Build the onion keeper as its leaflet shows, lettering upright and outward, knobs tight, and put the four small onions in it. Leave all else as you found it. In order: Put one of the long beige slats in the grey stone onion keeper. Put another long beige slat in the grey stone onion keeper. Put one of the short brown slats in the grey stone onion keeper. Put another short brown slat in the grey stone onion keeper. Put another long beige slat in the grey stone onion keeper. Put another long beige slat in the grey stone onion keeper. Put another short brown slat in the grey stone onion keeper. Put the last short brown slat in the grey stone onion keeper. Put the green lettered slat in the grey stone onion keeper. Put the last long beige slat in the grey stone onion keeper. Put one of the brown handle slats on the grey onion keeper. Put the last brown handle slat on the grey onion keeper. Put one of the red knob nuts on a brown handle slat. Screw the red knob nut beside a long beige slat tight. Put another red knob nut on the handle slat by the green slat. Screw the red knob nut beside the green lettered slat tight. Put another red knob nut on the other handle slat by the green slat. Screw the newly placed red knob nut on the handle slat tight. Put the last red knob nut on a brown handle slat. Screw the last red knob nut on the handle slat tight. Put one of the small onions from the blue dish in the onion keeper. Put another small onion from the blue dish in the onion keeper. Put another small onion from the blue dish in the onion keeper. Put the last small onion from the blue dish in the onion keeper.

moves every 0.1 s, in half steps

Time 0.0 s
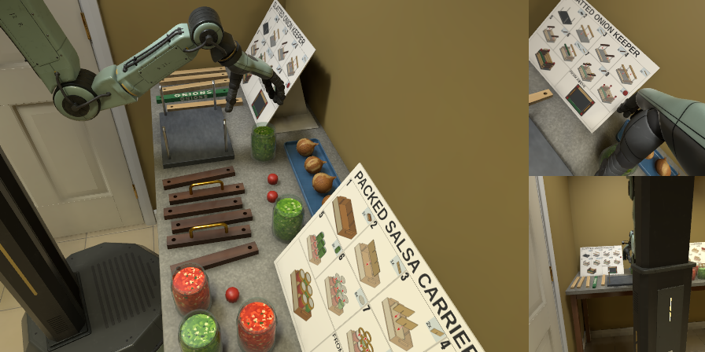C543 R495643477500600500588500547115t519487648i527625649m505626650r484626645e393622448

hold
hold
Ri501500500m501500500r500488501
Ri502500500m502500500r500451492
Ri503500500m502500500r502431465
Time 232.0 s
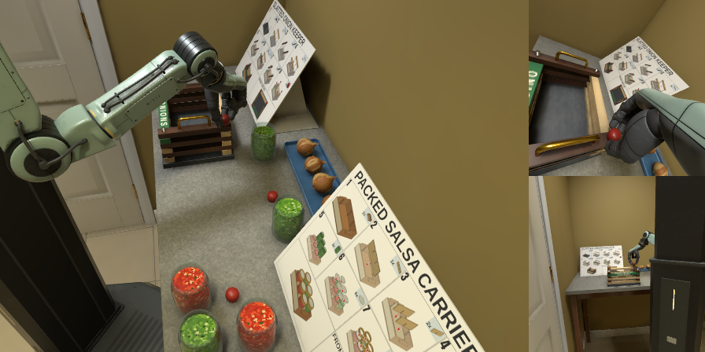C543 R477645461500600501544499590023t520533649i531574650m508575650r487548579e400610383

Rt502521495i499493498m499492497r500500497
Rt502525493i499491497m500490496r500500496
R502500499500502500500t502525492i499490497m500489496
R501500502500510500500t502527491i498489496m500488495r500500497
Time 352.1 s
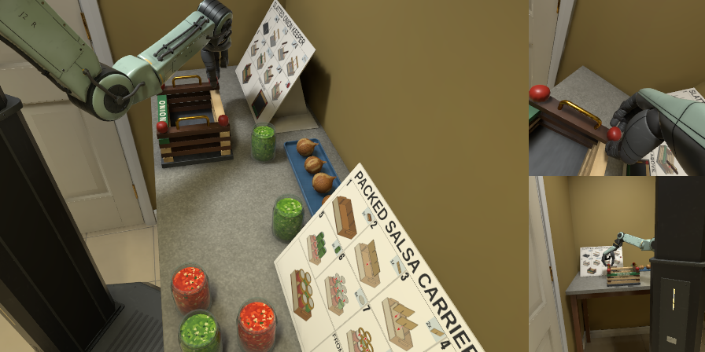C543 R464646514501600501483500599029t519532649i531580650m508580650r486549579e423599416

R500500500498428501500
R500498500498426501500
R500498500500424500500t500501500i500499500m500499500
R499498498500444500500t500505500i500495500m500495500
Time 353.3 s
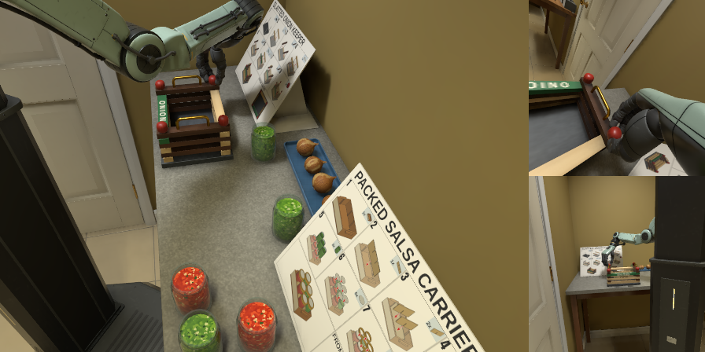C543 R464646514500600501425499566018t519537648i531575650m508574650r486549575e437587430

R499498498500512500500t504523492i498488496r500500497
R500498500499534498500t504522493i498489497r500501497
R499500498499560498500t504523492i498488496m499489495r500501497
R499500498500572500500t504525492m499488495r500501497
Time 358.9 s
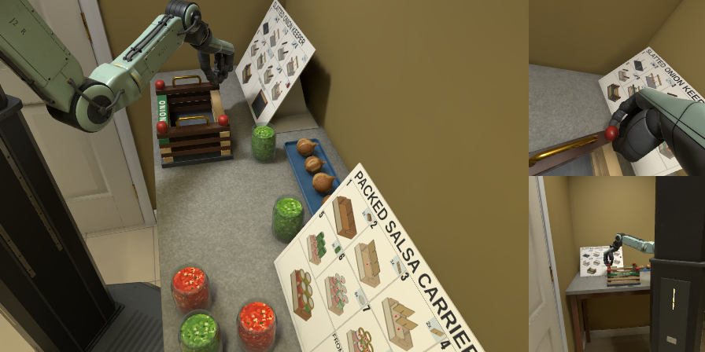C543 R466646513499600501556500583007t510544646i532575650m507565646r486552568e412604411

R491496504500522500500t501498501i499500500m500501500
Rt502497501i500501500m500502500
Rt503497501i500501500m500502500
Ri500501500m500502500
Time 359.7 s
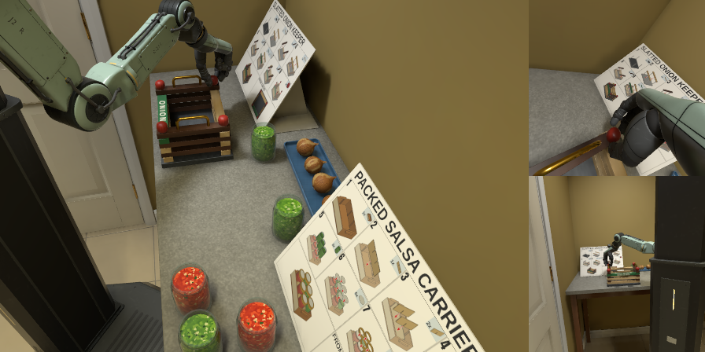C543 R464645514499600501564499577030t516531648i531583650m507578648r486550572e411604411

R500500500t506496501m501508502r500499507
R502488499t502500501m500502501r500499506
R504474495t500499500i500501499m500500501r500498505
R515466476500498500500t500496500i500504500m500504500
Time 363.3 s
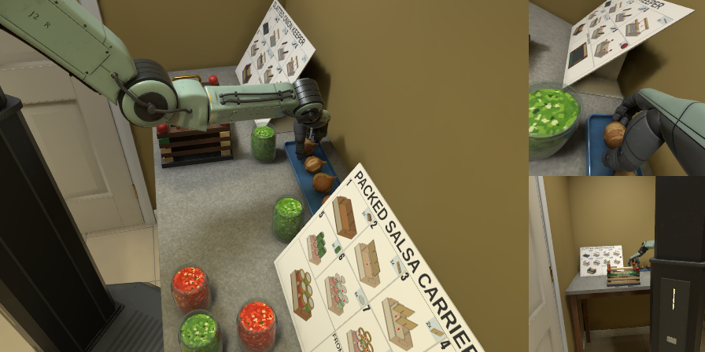C543 R533671464500600500540500592058t519518649i531595650m508595650r486548580e448593401

Rt500510500i500492500m500492500
Rt500504500i500490500
Rt500504500i500495500m500495500
Rt500499500i500501500m500495500
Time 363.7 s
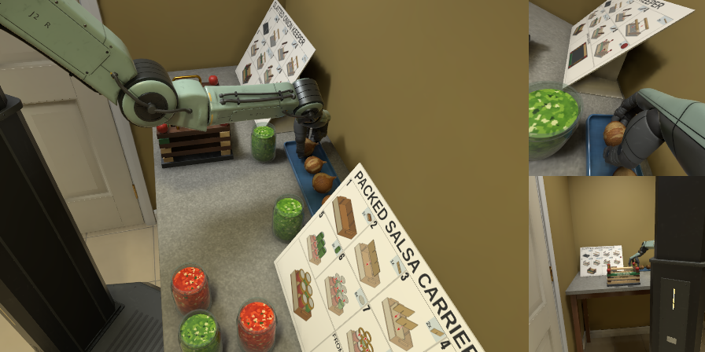C543 R533671464500600500540500592046t519523649i531588650m508588650r486548580e448593401

Rt501505499i499498499m500498499r500500499
Rt501512498i499494499m500497499r500500497
Rt501516497i499492499m500495498r500500496
Rm500494498r500500496
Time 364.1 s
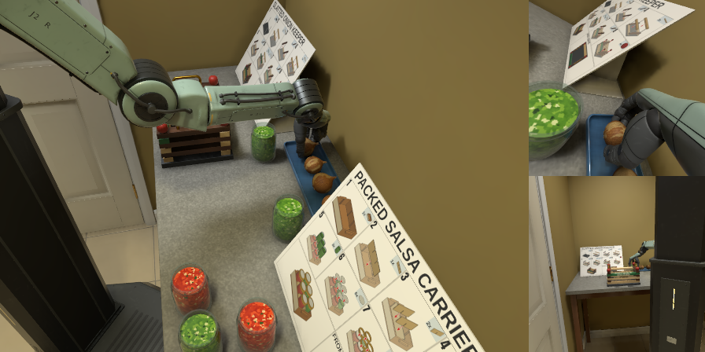C543 R533671464500600500540500592044t519525648i531588650m508587650r486548576e448593401

Rt501515497i499491498m500493498r500500497
Rr500500497
Rr500501497
R500496500
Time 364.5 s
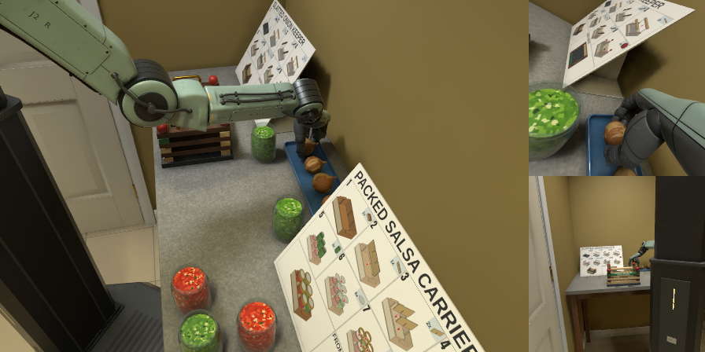C543 R533671464500600500540500592044t519525648i530587650m508587650r486549572e448593401

R500484500r500501497
R498468501
R488446508500504500500r500501497
R474428512500508500500
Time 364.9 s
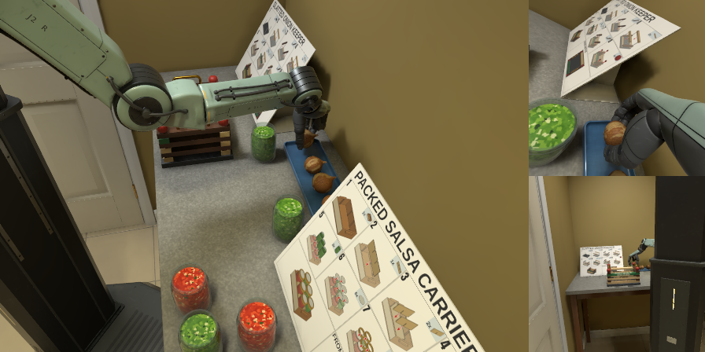C543 R531661465501600500542500591044t519525648i530587650m508587649r486550569e446595401

R461422517497512499500
R449426521496514501500r500502499
R440430525496514501500
R430434525496514501500
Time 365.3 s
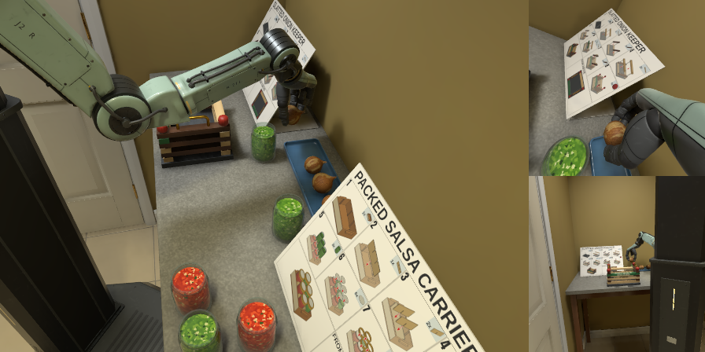C543 R519645469501600498551501586044t519525648i530587650m508587649r486552567e435600400

R422440520496512501500
R416446517496508501500
R409456515496506501500
R404466511496504501500
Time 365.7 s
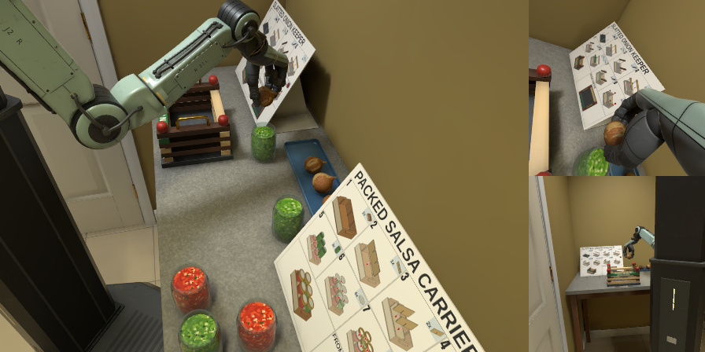C543 R500634473502600495557503582044t519525648i530587650m508587649r486552567e423605399

R401478506494502502500
R398488502494502502500
R398498498496502501500
R397506494496502501500
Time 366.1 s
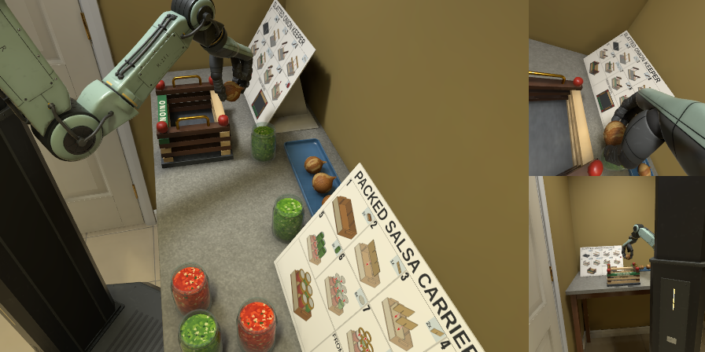C543 R481632473503600492558505581044t519525648i530587650m508587649r486552567e410608395

R398514491496502501500
R401520489496502501500
R409526489497502502500
R417532488497504502500
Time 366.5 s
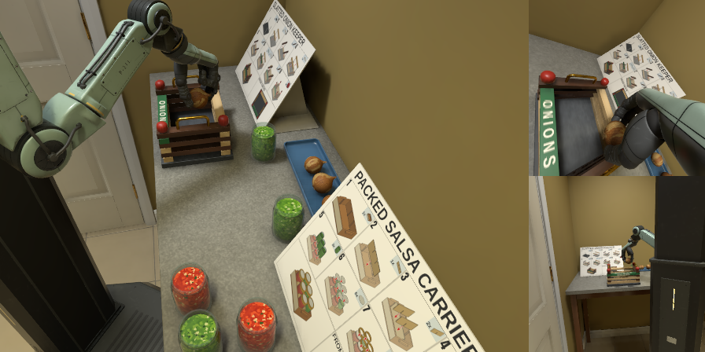C543 R459636471503599489560507580044t519525648i530587650m508587649r486552567e399610385

R441530491
R471522495
R490512499
hold
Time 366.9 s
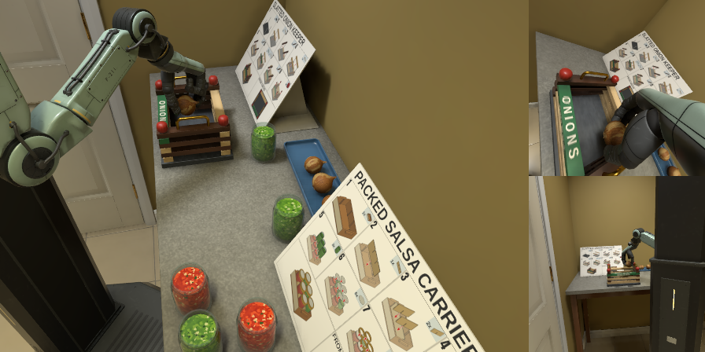C543 R450641469502599488561508579044t519525648i530587650m508587649r486552567e395611379

hold
hold
R499516498
R499534498
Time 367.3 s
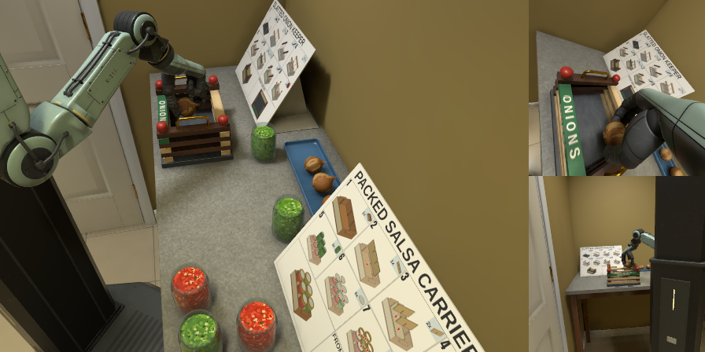C543 R450643469502599488561508579044t519525648i530587650m508587649r486552567e395611379

R499552498499502498500
R500564500
R498570501
R500568500
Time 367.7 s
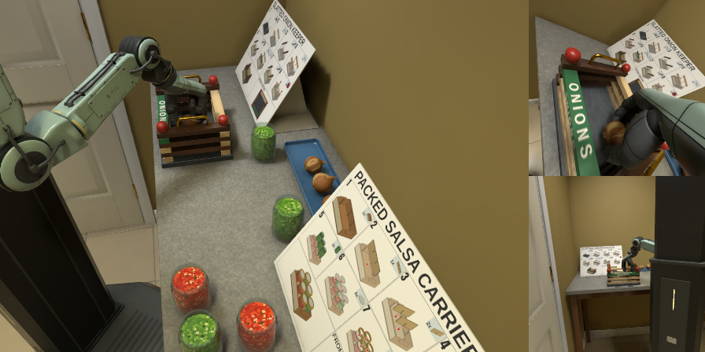C543 R450658469502599487562509578044t519525648i530587650m508587649r486552567e393611376

R499556498
R499542498
R500526500
R500516500t500511498i500494499m500495499
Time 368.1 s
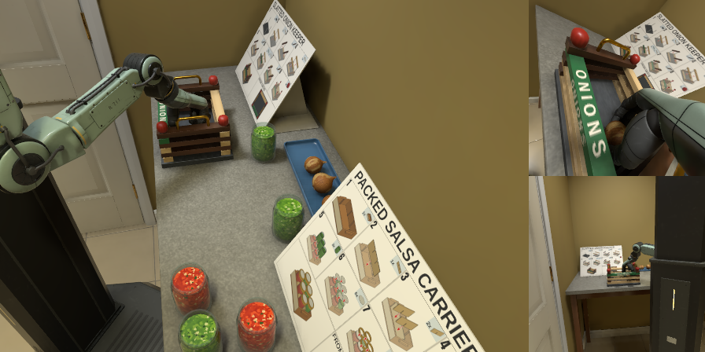C543 R450666469503599487562508578044t519525648i530587650m508587650r486552567e393611375

Rt500504500i500498500m500498500
Rt500499500i500501500m500501500
hold
Ri500501500m500501500
Rt500499500i500501500m500501500
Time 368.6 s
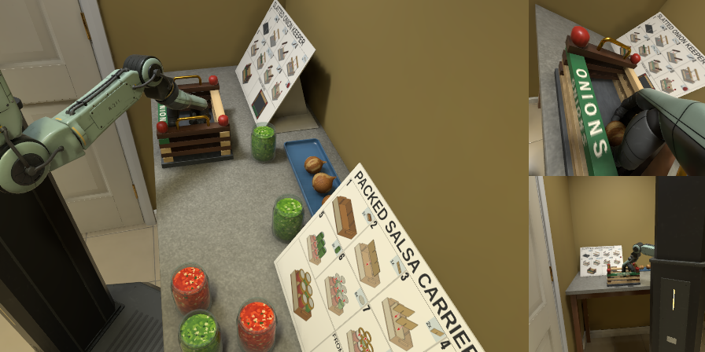C543 R450667469503599488562508578047t519523649i531589650m508589650r486552567e392611374

Rt500498500i500502500m500502500
hold
hold
Rr500499502
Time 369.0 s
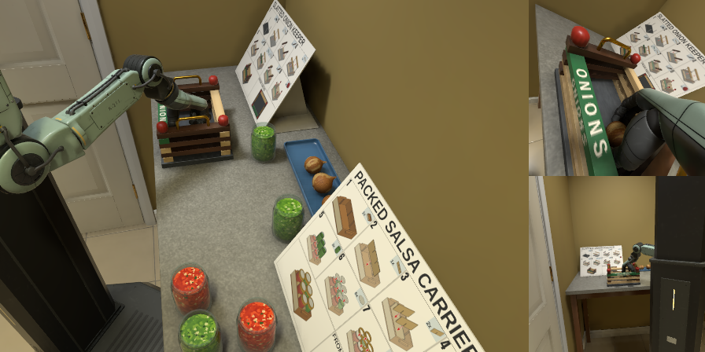C543 R450667469503599488562508578051t519521649i531591650m508591650r486552567e392611374

Rr500498505
Rr500498505
hold
R502498499
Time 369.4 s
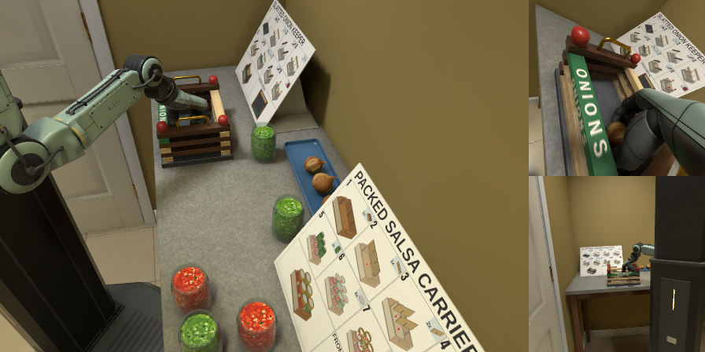C543 R450667469503599488562508578051t519521649i531591650m508591650r486550573e392611374

R502486499
R500468500r500499503
R500442500
R500424500m500501500r500499504
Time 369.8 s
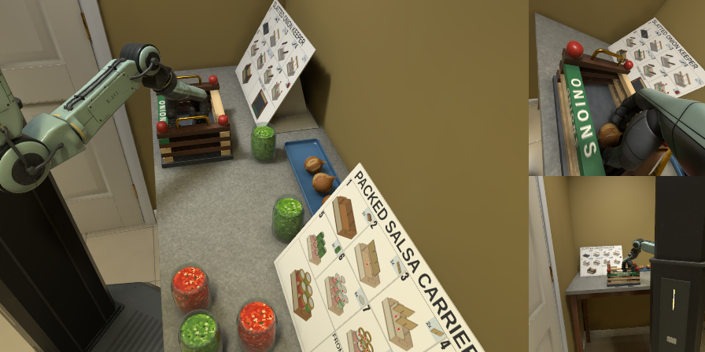C543 R450657469503599488562508578051t519521649i531591650m508591650r486549576e393611375

R500414500r500500503
R501412502t501498500i500502500m500502500r500500503
R509418499500498500500t501495500i500505500m500505500
R523428495i500505500m500505500
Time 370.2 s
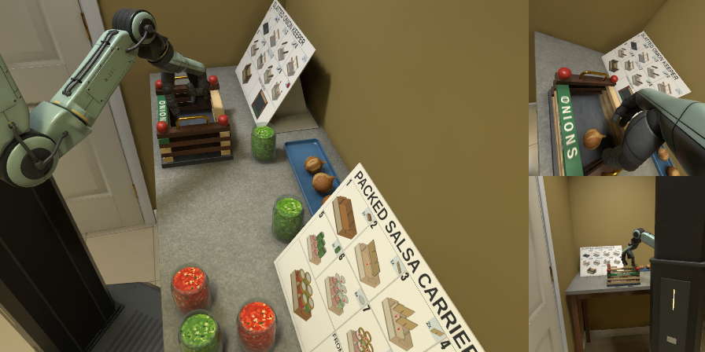C543 R452639469503599489561507579058t520518649i531594650m508595650r486549579e395611378

R549450487501496502500r500500501
R575474479502492503500
R592488473502490503500
R598498471501490502500
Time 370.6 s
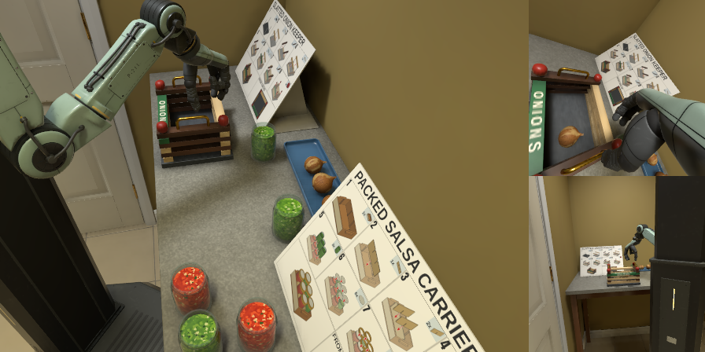C543 R469633464502600491556507583061t520516649i531596650m508597650r486549580e400610384

R600504470503490501500
R598508471503490501500
R598514471503490501500
R598518471504492499500
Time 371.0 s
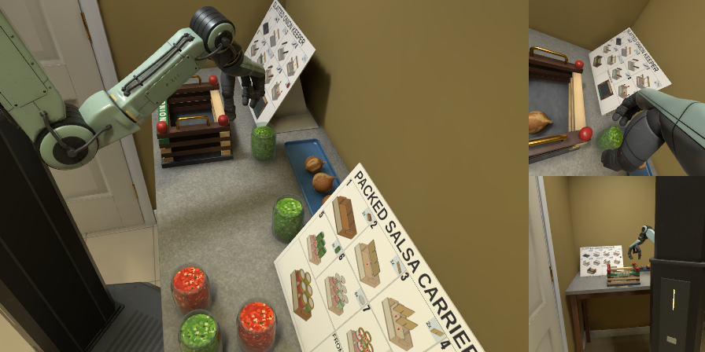C543 R488635458501600493549506587061t520516649i531596650m508597650r486549580e411609390

R598522471504492499500
R597524472503490501500
R595528473503490501500
R593534474504492499500
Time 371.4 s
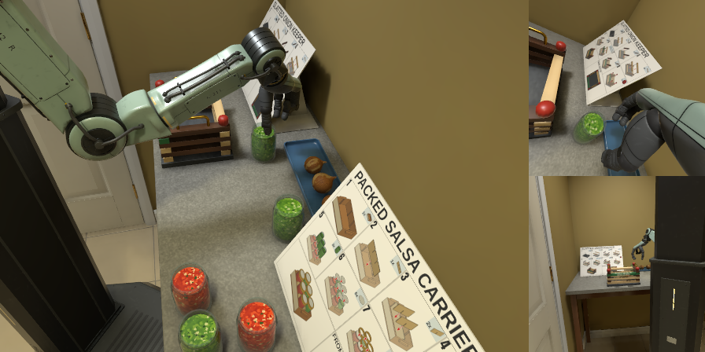C543 R510641452500600496543504590061t520516649i531596650m508597650r486549580e425605392

R591538474504492499500
R589540472504492499500
R583542474503492498500
R572542479502494499500
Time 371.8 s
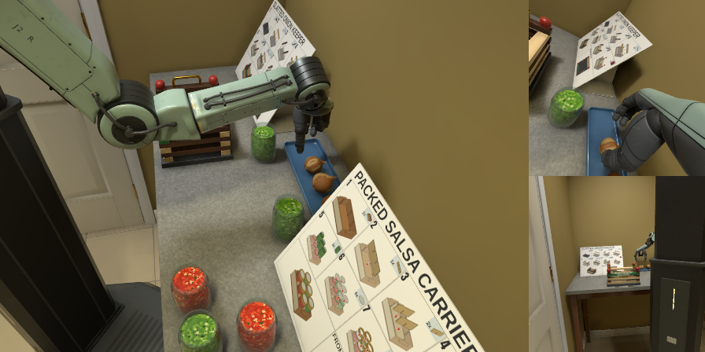C543 R532652445499600499536501593061t520516649i531596650m508597650r486549580e442598393

R547536488502496499500
R523524495
R506512498
hold
